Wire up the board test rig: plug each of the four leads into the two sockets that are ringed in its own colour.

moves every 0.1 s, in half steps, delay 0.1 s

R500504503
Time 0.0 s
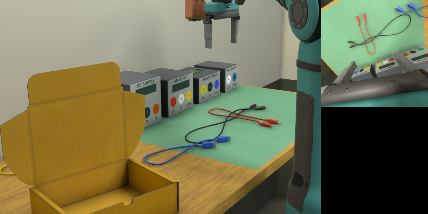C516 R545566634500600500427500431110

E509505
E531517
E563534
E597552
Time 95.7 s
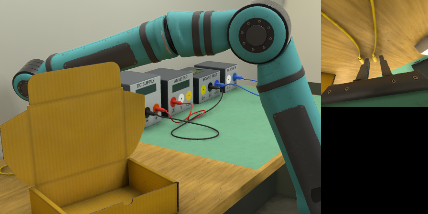C516 R450621554549586512477500597028

hold
hold
hold
R501506502498500501472
hold
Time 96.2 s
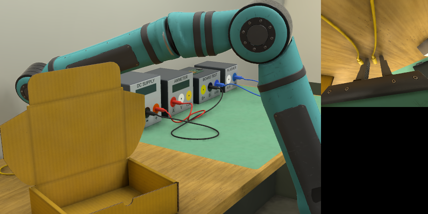C516 R451622554549587512477500597028

hold
hold
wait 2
R501502504
R502496506
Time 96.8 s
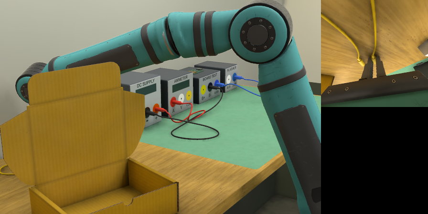C516 R451622554549587511478500597010

R504482505
R508462506
R532444518502500501500
R562434532504498505500
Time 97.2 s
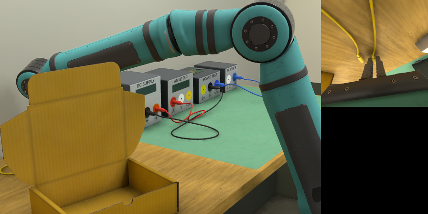C516 R452619554548587511477500597010

R592436550505484509500
R611442562508466512500
R619452568511446510500
R618460570511432506500
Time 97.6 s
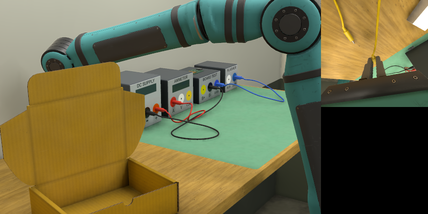C516 R467608562542589518467496594010

R616466573510422501500
R614470573508418496500
R611474576507416493500
R607476577507416490500
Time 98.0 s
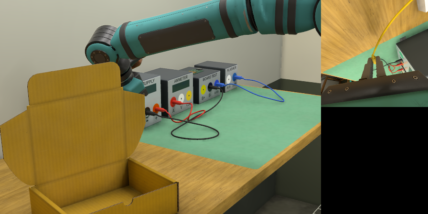C516 R486602573529588538431492572010

R604480582505416489500
R602484588502416489500
R599488594500416490500
R596490599498416490500
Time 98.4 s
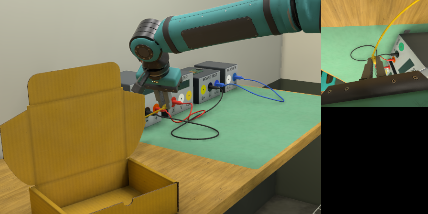C516 R503598586513586549406495533010

R589494603499418493500
R583498603498422494500
R571502600498424497500
R562504597499428498500
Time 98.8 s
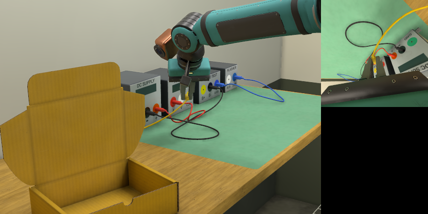C516 R517597602494587550401500488010

R556508593500428500500
R553512590500430500500
R551514594502432500500
R550520604502436500500
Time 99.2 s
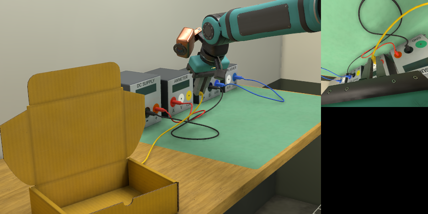C516 R526598616475587542413500450010

R547530617502442500500
R541542632502448500500
R525552636500460500500
R502558631501474498500
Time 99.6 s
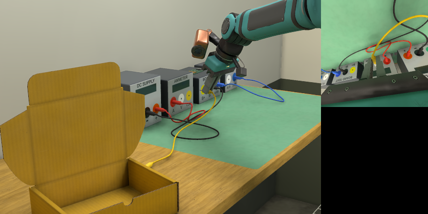C516 R534602635462587533434500425010

R478554612
R463546582
R464534552
R474520530
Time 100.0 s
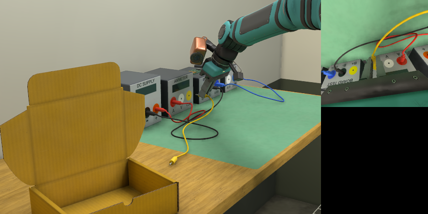C516 R531610652461587530440500420010

R485512515
hold
hold
hold
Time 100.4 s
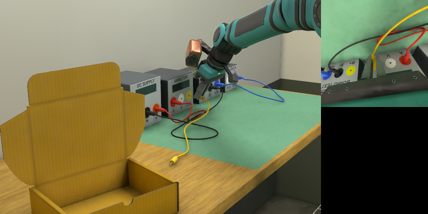C516 R528612654461587530440501420010

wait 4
R498504504499500502500
R498504506
R495504507499498502500
R494502508
R491502509
